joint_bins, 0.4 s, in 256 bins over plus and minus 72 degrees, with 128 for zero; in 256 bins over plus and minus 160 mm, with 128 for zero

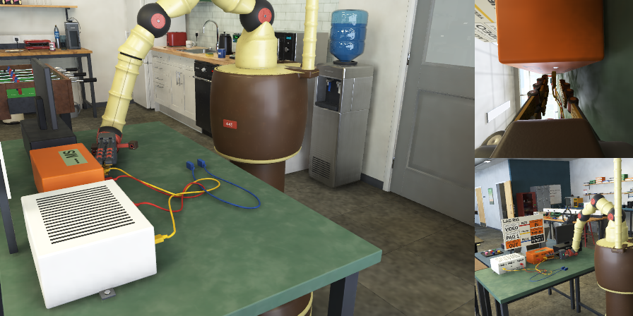R joints 29 61 52 47 101 84 -72, 710 -68 47, 66 75 -4, -2 -4 -100, 25. Torso joints 402. Base. Camera 1374 848 457, -77 -54 -33, -57 82 1

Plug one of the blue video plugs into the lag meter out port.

132 120 127 137 116 125 145 48 128 128 128 128
